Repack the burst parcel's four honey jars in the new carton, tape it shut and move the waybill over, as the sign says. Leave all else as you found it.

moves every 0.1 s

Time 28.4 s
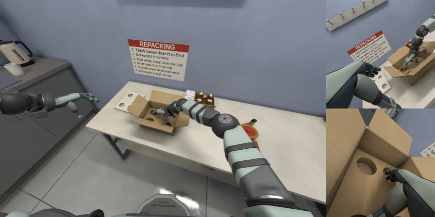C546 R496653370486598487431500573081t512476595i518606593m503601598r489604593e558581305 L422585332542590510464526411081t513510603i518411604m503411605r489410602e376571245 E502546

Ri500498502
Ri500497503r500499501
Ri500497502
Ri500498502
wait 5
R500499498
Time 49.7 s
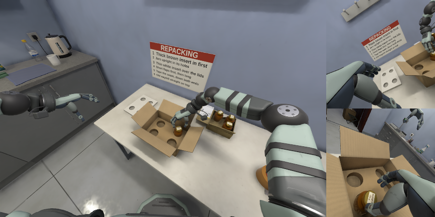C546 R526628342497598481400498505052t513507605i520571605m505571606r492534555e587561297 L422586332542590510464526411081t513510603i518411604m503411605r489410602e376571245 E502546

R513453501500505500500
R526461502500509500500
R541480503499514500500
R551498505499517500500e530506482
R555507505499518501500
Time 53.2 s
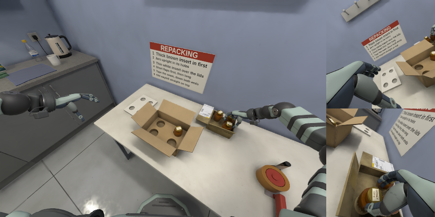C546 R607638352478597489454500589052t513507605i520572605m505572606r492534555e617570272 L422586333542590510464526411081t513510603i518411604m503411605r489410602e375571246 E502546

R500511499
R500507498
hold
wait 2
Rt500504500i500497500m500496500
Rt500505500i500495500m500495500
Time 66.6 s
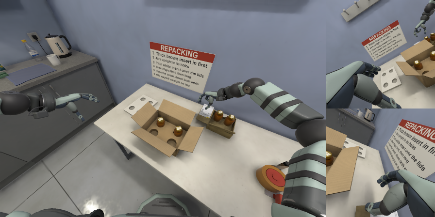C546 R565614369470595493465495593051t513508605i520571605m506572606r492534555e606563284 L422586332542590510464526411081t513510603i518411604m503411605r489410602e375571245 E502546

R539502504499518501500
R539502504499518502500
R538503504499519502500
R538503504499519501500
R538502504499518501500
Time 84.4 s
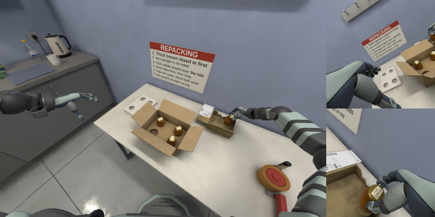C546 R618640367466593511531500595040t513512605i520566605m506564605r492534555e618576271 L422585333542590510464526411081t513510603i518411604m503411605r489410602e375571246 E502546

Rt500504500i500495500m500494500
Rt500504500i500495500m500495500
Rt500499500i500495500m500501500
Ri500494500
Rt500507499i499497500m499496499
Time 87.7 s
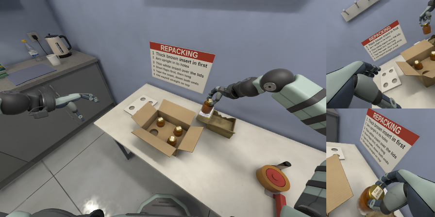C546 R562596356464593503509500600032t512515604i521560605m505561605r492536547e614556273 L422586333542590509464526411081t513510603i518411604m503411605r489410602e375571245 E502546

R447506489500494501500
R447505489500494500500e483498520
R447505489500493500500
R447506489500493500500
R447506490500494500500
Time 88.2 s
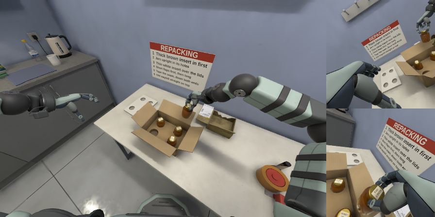C546 R533600351464593499497500600032t512515604i521560605m505561605r492536547e604554283 L422586333542590510464526411081t513510603i518411604m503411605r489410602e375571245 E502546

R448506489500494500500
R448506489500494501500e470499522
R448506489500494501500t504528492e467501522
R447505489500494501500e464500521
R448505489501494500500e462499519
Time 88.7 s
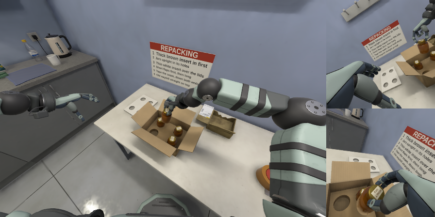C546 R505604346464593495486500599033t513515604i521560605m505561605r492536547e588553294 L422586332542590510464526411081t513510603i518411604m503411605r489410602e376571245 E502546

R448506489501494500500
R456514491500494500500
R470528493
R485540496500498501500
R496544498e495528508
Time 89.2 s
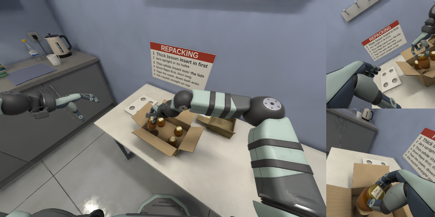C546 R488615343465593492479500598033t514515604i521560605m505561605r492536547e574557301 L422586333542590510464526411081t513510603i518411604m503411605r489410602e376571245 E502546

R501539499e499528506
R502529498
R501517498
Rt502528492i498486497
hold
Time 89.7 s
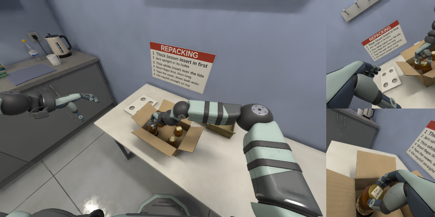C546 R487629343464593492479500598033t513515604i521560605m505561605r492536547e573566303 L422586332542590510464526411081t513510603i518411604m503411605r489410602e376571245 E502546

hold
hold
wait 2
R502498499
hold
hold
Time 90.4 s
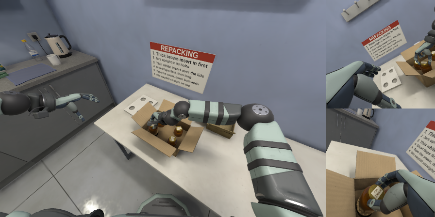C546 R488629343464593492479500598033t513515604i521560605m505561605r492536547e574566303 L422586332542590510464526411081t513510603i518411604m503411605r489410602e376571245 E502546

hold
R501500499
R502502500
R502504500
R502505501
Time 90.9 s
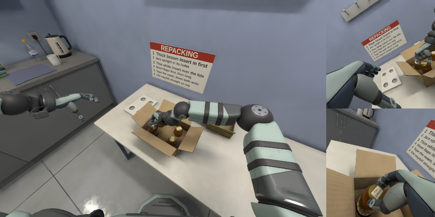C546 R488630343464593492479500598033t513515604i521560605m505561605r492536547e574567303 L422586332542590510464526411081t513510603i518411604m503411605r489410602e376571245 E502546

R502505500t501528492
R502504500
R502504499
R501504499
R501505499
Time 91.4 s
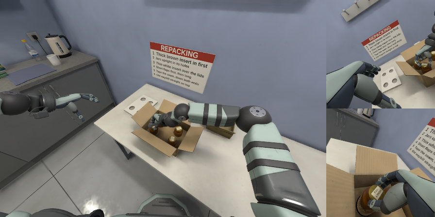C546 R488633343464593492479500598032t512515604i521560605m505561605r492536547e574568303 L422586332542590510464526411081t513510603i518411604m503411605r489410602e376571245 E502546

R501504499
R501504499
R501504499
R501505499
R501505499
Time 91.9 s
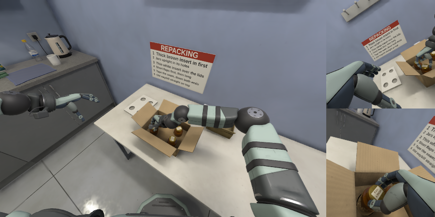C546 R488637344464593492479500598032t512515604i521560605m505561605r492536547e574570303 L422586332542590510464526411081t513510603i518411604m503411605r489410602e376571245 E502546

R501505498
R501504498
R501504499
R501504499t504528492i497486496
R501504499
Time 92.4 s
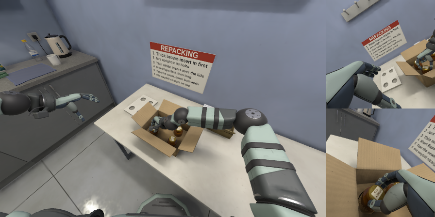C546 R488639344464593492479500598033t512515604i520560605m505561605r492536547e573572303 L422586332542590510464526411081t513510603i518411604m503411605r489410602e376571245 E502546

R501504499
R501505499500500499500
R501498499500500500500
R502498499
hold
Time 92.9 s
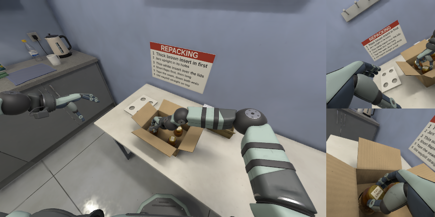C546 R488640344464593492479500598033t513515604i519560605m505560605r492536547e573572303 L422586333542590509464526411081t513510603i518411604m503411605r489410602e376571245 E502546

hold
hold
hold
R501500499500500499500t501520495i499490497m500490497
Rt500506499i500497499m500497499
Rt500499500i500501500m500501500
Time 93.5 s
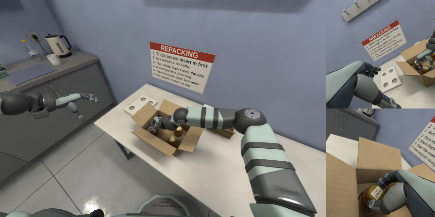C546 R488640344465593492479500598034t513514604i519560605m505560605r492536547e573572304 L422586333542590510464526411081t513510603i518411604m503411605r489410602e376571245 E502546

hold
Ri500501500m500501500
R501499499t500500499i500501500m500501500
Rt500498500i500503500m500503500
Rt500494500i500507500m500507500r500499503
Rt499496500r500499504
Rt499499500m500504500r500499505
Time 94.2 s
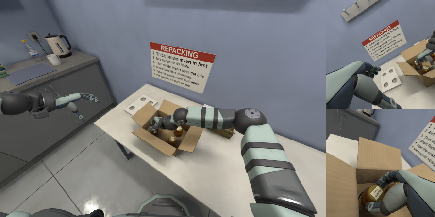C546 R488640344465593492479500598047t513508604i519567605m505568605r492535550e573572304 L422586333542590510464526411081t513510603i518411604m503411605r489410602e376571245 E502546

Rr500499505
Rt500502500r500499504
hold
hold
R502489499
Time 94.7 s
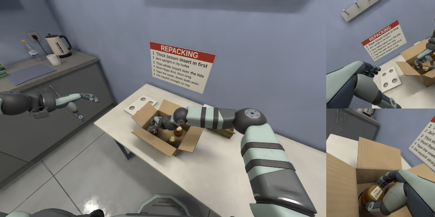C546 R488640344465593492479500598046t513510604i519569605m505569605r492534555e573572304 L422586333542590510464526411081t513510603i518411604m503411605r489410602e376571245 E502546

R506479498501501500500i501500500
R519474496
R533475493502500500500
R543475491503499500500e542490483
R548477490504498500500
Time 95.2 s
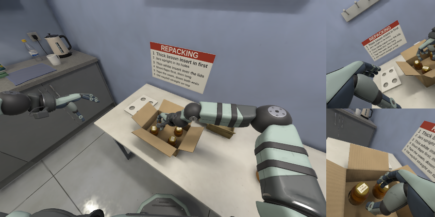C546 R500628342465594495479497598046t513510604i520569605m505569605r492534555e585565299 L422586332542590510464526411081t513510603i518411604m503411605r489410602e376571245 E502546

R549477491503498501500
R547477491503498501500
R547477491503499501500
R548478490503499501500
R548478490503499500500
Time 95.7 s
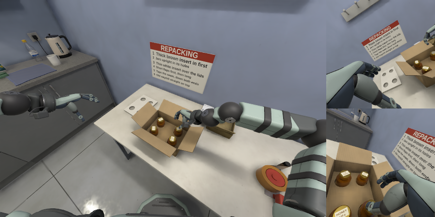C546 R523617338464593500477491597046t513510604i520569605m505569605r492534555e609561281 L422586333542590510464526411081t513510603i518411604m503411605r489410602e376571245 E502546

R548478491503498500500e533505459
R548477491503498501500
R548478491503499501500
R547477491504499500500
R547478491504499500500
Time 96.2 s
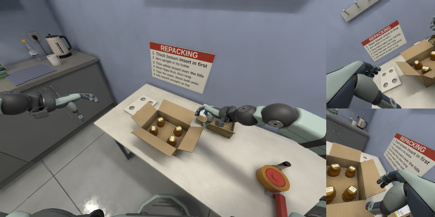C546 R550604333463593506474484595046t513510604i520569605m505569605r492534555e623564258 L422586333542590510464526411081t513510603i518411604m503411605r489410602e375571246 E502546

R547478491503499501500
R548478491503498501500
R548477491503498501500
R547477491503499500500
R543479491503499500500
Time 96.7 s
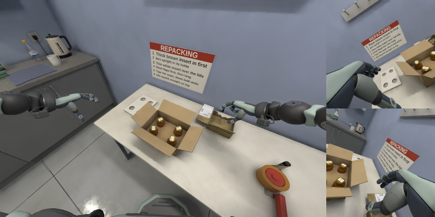C546 R573593329461592510472478594046t513510604i520569605m505569605r492534555e628569241 L422586333542590510464526411081t513510603i518411604m503411605r489410602e375571246 E502546

R539482492503499500500
R530486494
R520490496501500500500
R510495498
hold
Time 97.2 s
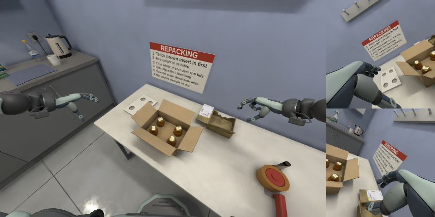C546 R589586326461591513471474592046t513510604i520569605m505569605r492534555e629570236 L422586333542590510464526411081t513510603i518411604m503411605r489410602e375571246 E502546

R500499499
hold
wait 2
R499500499
R498500499
hold
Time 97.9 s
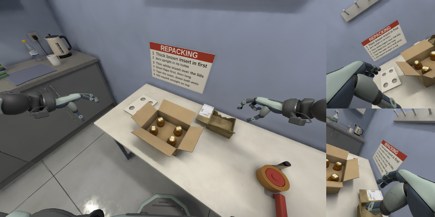C546 R589586326461591513471475592046t513510604i520569605m505569605r492534555e629570237 L422586333542590510464526411081t513510603i518411604m503411605r489410602e375571246 E502546

hold
hold
B501502498
B503509492
B506520482
B509531473
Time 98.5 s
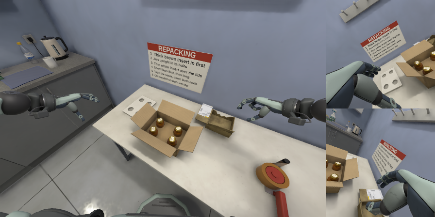C546 R588586327460591513472474592046t513510604i520569605m505569605r492534555e628570238 L421585333541591510463526411081t513510603i518411604m503411605r489410602e375571245 E502546

B512540464
B515548457
B518554451
B520559447
B522562443
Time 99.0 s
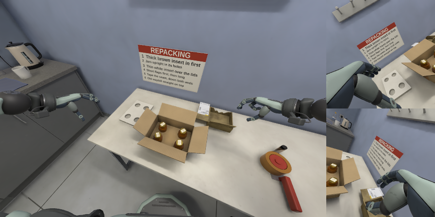C546 R589586327461591513471474592046t513510604i520569605m505569605r492534555e631570239 L422586333542590510464526411081t513510603i518411604m503411605r489410602e378571243 E502546

B522564441
B522564441
B522563443
B521559446
B518555450
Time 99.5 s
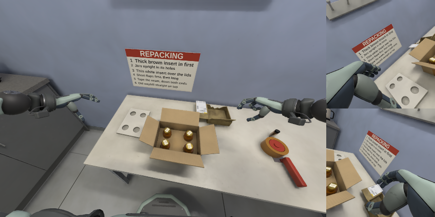C546 R589586326461591513471475592046t513510604i520569605m505569605r492534555e632570238 L422586333542590509464526411081t513510603i518411604m503411605r489410602e379571243 E502546

B515548456
B513540463
B510531472
B507521481
B503511490
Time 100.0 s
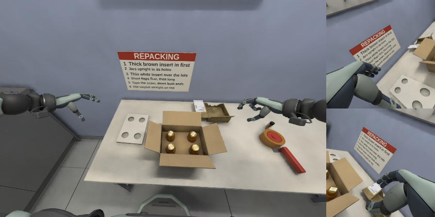C546 R590586326461591513471475592046t513510604i520569605m505569605r492534555e631570236 L422586333542590509464526411081t513510603i518411604m503411605r489410602e377571245 E502546

hold
hold
hold
hold
hold
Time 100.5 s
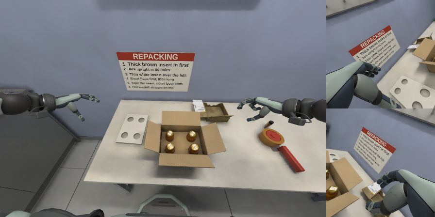C546 R589586326461591513471474592046t513510604i520569605m505569605r492534555e629570237 L422586333542590510464526411081t513510603i518411604m503411605r489410602e375571246 E502546

hold
hold
hold
hold
Li499500500m500507500r500502500
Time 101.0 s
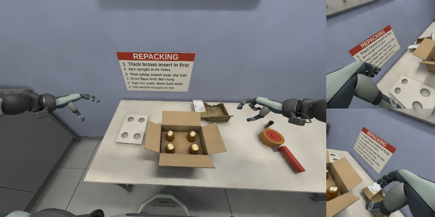C546 R589586326461591513471475592046t513510604i520569605m505569605r492534555e629570237 L422586333542590510464526411081t513510603i518411604m503411605r489410602e375571246 E502546

Li497500500m500525495r500521501
Li496500500m501545478r501546487
Li496500500m502544461r502551465
Lm501527463r502534454
Lm501509479
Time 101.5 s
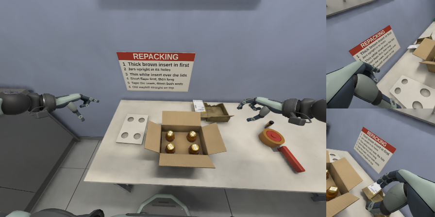C546 R589586326461591513471475592046t513510604i520569605m505569605r492534555e629570237 L422586333542590510464526411060t513510603i513412604m505463567r491466564e375571246 E502546

hold
Lm500500497
L501501499500501500500t500498501i500502501m500500498
L503506500499504501500t500495501i500506501r500500499
L507512501498509501500t500492501i500509501
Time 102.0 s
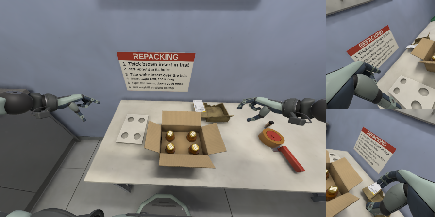C546 R589586326461591513471475592046t513510604i520569605m505569605r492534555e629570237 L423588333541591507460525412056t513508604i513417605m505463563r492466556e375570247 E502546

L511519503497514502500t500489501i500505500
L514524504497517502500t500490501i500504500
L515527504496518502500t500499500
L515527504496518502500t500497501i500512501m500500499r500500499
L515526504497519502500t500503499i500501500m500501500r500500501
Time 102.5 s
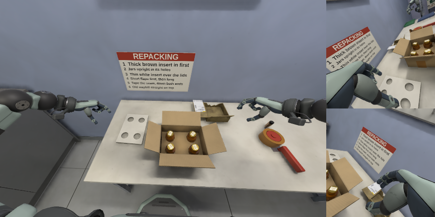C546 R589586326461591513471475592046t513510604i520569605m505569605r492534555e629570237 L430601335537592488433517428042t513499606i513427606m505463562r492466555e378561256 E502546

L515526504497519502500t500500499i500500499m500501500r500500501
L516526504496518502500t500502498
L516527504496518503500t500499499i500499500
L516527504496518503500t500498500i500503500m500499500r500500499
L516526504497518502500t500497500i500500501
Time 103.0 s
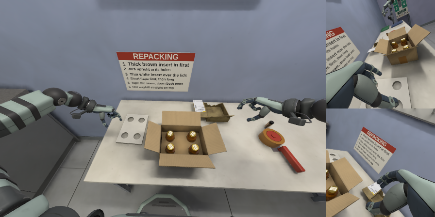C546 R589586326461591513471475592046t513510604i520569605m505569605r492534555e629570236 L438616337525592470411509454041t513498605i513426605m505464562r492466556e388554274 E502546

L516526503497518502500
L515527503496519502500i500498500
L515526503496519502500
L516526504497518503500
L516526504497518503500
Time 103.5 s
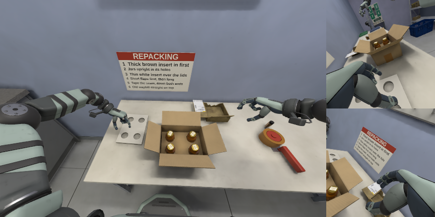C546 R589586326461591513471475592046t513510604i520569605m505569605r492534555e629570236 L446631339508590458401503487040t513497604i513424605m505463562r492466555e405556293 E502546

L515528503496518502500
L513533502497515502500
L510536502498511502500
L505531501499506501500
L501522499
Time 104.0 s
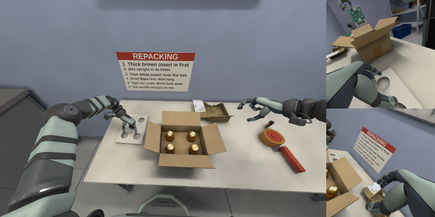C546 R589586326461591513471475592046t513510604i520569605m505569605r492534555e628570236 L451647340496588453400500508040t513497604i513424605m505463562r492466555e422567305 E502546

L498511498
hold
hold
L500499499
hold
L498501500
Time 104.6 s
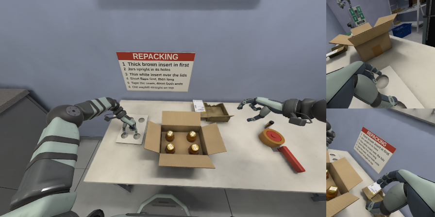C546 R589586326461591513471475592046t513510604i520569605m505569605r492534555e628570236 L451649340496588453400500508040t513497604i513424605m505463562r492466555e422569305 E502546

L497503501500501500500
L497505501
L498505500
L497504500
L497503501
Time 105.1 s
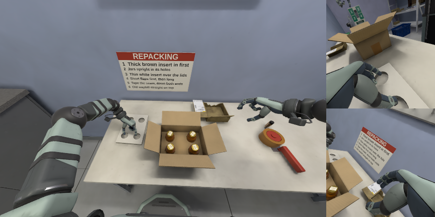C546 R589586326461591513471475592046t513510604i520569605m505569605r492534555e629570236 L450652341496588453400500509040t513497604i513424605m505463562r492466555e424572306 E502546

L497504501
L498504501
L498504500500501500500
L498504499
L499505499
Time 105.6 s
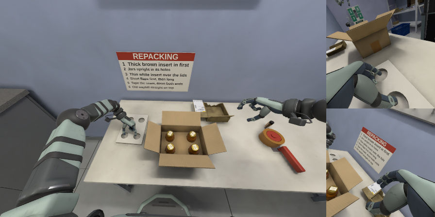C546 R589586326461591513471475592046t513510604i520569605m505569605r492534555e629570236 L449654342495588453400500510040t513497604i513424605m505463562r492466555e425575306 E502546

L499505499
L499505499
L499505499
L500505499
L500505499
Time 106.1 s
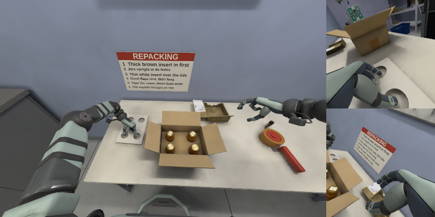C546 R589586326461591513471475592046t513510604i520569605m505569605r492534555e629570236 L449657342495588453400500510040t513497604i513424605m505463562r492466555e426577307 E502546

L499504499
L499504498
L499505498
L499505498
L499499498i499500500
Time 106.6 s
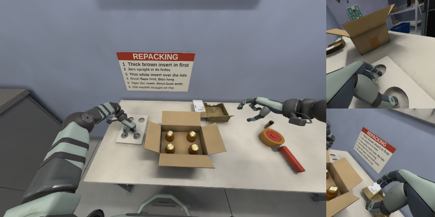C546 R589586326461591513471474592046t513510604i520569605m505569605r492534555e628570236 L449659342495588453400500510041t514497604i513424605m505463562r492466555e426579307 E502546

L499499498t499500500
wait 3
Li500501500
Lt500498500i500502500
Lt500495500i500504500
Li500505500
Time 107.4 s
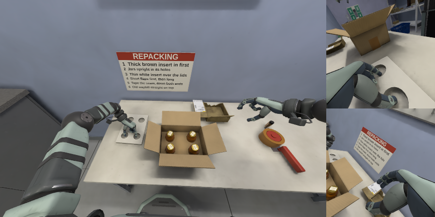C546 R589586326461591513471475592046t513510604i520569605m505569605r492534555e628570236 L449659342495588453400500510037t513494604i513426605m505463562r492466555e426579307 E502546

Lt500496500i500505500
Lt500496500i500505500
Li500505500
Lt500497500i500505500
Lt500496500i500505500
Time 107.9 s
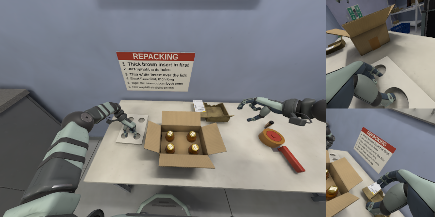C546 R589586326461591513471475592046t513510604i520569605m505569605r492534555e628570236 L449659342495588453400500510030t513490604i513432605m505463562r492466555e426579307 E502546

Lt500496500i500505500
Lt500496500i500505500
Lt500496500i500505500
Lt500496500i500505500
Lt500496500i500505500
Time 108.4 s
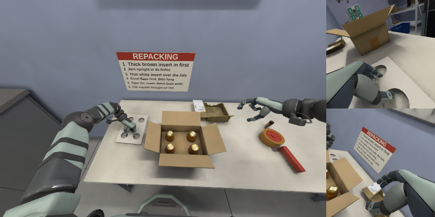C546 R589586326461591513471475592046t513510604i520569605m505569605r492534555e628570236 L449658342495588453400500510021t513484605i513437606m505463562r492466555e426579307 E502546

Lt500496500i500506500
Lt500499500i500503500
Lt500492499i501509498m500500498r500500499
Lt501486497i502515496m500500497r500500497
Lt501484496i502516495
Lt501488497i501511497m500500497
Lt500492498i500508498r500500498
Lt500493499i500506499m500500497r500500498
Lr500500498
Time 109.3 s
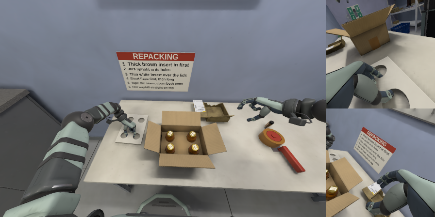C546 R589586326461591513471475592046t513510604i520569605m505569605r492534555e629570236 L449659342495588453400500510019t513483604i513440605m505463557r492466551e426579307 E502546

Lm500500497r500500498
Lr500500498
hold
L499500499m500499498r500499499
L498500499
Lr500499499
Li501508499r500499499
Li501507499
Lt500491498i501510498r500499499
Lt501490498i501511498
Li501510498
Lt500492499i500508499m500500499
Lt500494499i500507499
Lt500492499i500508499
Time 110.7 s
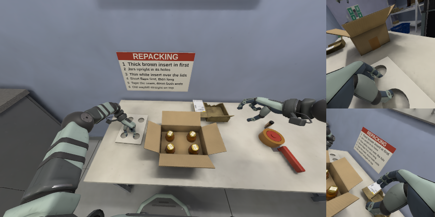C546 R589586326461591513471474592046t513510604i520569605m505569605r492534555e628570236 L449658342496588453400500510020t513483604i513439605m505462552r492464547e426579307 E502546

Lt501490498i501510498
Lt501488497i502512497
L499495498t501486497i502515496
L499487498t501486497
L500478499t501491498i501509498
L500472499t501494499i501506499
L500466498m500500501
